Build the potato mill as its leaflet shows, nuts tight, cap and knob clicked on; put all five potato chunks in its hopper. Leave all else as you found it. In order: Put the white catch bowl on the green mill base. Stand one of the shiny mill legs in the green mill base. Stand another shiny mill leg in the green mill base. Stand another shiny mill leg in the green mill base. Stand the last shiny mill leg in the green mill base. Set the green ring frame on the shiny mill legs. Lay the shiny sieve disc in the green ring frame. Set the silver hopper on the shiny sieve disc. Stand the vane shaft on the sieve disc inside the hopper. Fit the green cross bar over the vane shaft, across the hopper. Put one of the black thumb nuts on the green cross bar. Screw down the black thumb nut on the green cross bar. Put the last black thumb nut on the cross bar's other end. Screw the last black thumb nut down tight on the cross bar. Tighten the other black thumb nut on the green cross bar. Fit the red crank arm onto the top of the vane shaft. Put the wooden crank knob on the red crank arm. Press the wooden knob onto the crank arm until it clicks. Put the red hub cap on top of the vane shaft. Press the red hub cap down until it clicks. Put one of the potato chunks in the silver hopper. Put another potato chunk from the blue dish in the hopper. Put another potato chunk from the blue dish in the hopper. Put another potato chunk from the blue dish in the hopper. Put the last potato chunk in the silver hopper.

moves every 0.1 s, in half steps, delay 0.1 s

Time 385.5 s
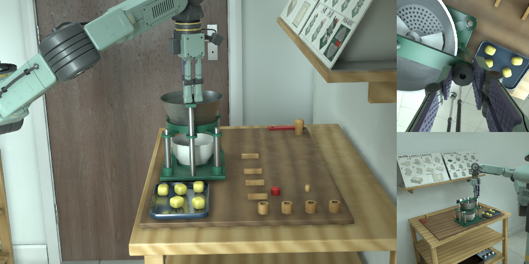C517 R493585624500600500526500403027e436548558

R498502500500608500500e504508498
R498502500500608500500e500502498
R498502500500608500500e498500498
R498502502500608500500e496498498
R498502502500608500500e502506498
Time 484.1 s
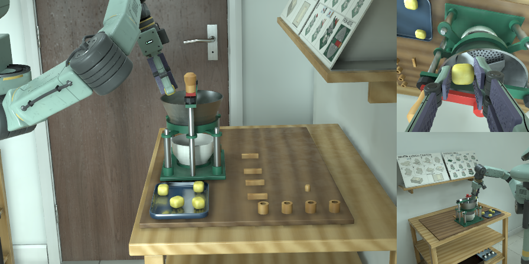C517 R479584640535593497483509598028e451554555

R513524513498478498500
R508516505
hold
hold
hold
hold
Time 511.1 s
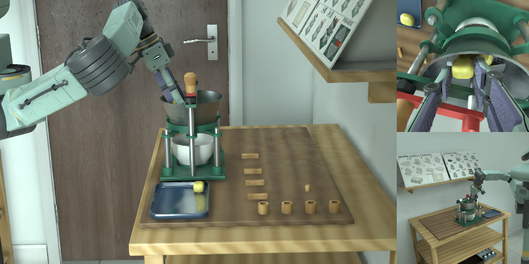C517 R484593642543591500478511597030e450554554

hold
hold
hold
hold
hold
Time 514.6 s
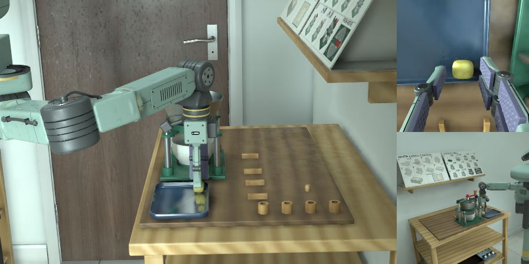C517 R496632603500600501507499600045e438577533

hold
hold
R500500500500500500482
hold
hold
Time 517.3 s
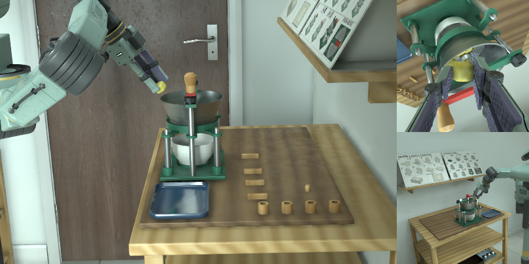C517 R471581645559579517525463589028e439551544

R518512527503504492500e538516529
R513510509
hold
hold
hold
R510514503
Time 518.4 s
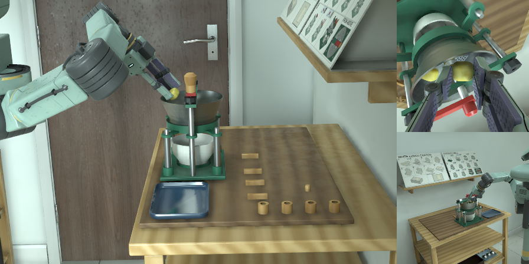C517 R479589652563576517525459588028e450556552

R510510503
hold
R500500500
hold
hold
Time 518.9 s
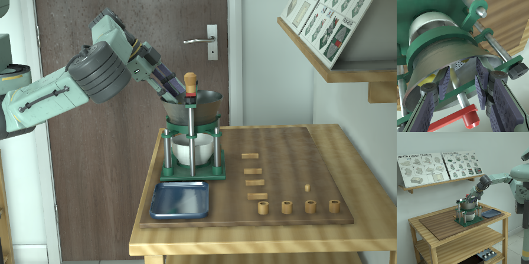C517 R481592652563576517525459588035e451557552

hold
R488486497
R476470494
R467460490
R464458492500500500525
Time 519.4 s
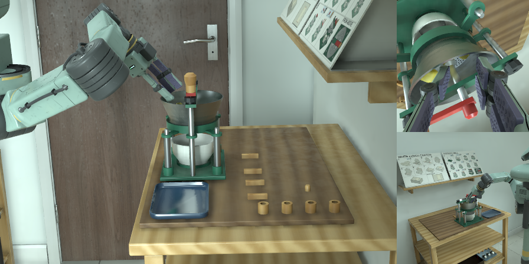C517 R478588652563576517525459588035e450556552

R468458504
R475460518500500498500
R478472537
R477484545e526476556
R479500541e537498554
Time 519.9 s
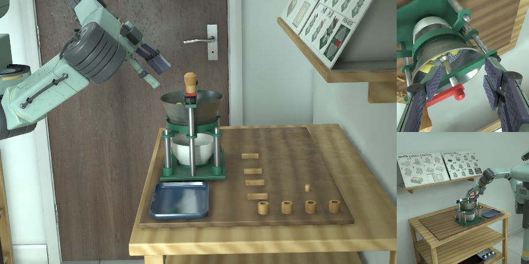C517 R470579656564575518525458588060e448548556

R486508527500500502500e531510540
R493508512e515506521
hold
hold
R500500500
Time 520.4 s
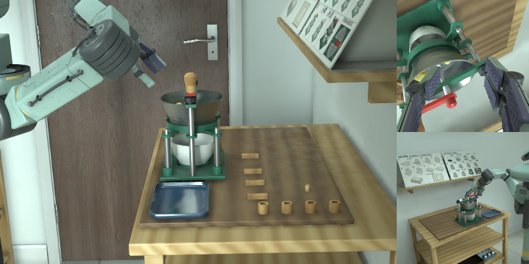C517 R468580661563575517525459588060e454548565

hold
hold
hold
hold
hold
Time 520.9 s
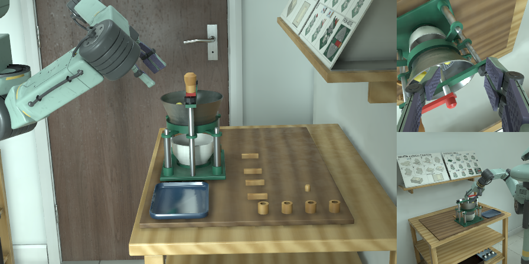C517 R468580661563575517525459588060e454548565

hold
hold
hold
hold
hold
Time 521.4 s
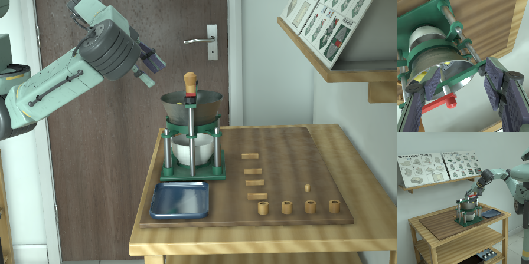C517 R468580661563575517525459588060e454548565

done
